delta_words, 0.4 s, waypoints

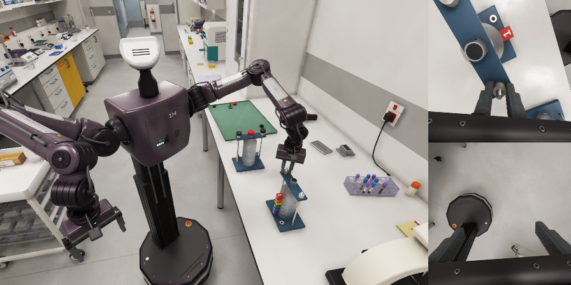R -319 586 335, 0 100 0, -69 0 -72, 110. L 310 674 707, -1 100 1, -94 -1 34, 19. Base. Camera 901, -1 59 81, 100 1 0

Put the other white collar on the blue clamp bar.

R right 0 L down 1 tipaway 0 open 13 B500500500
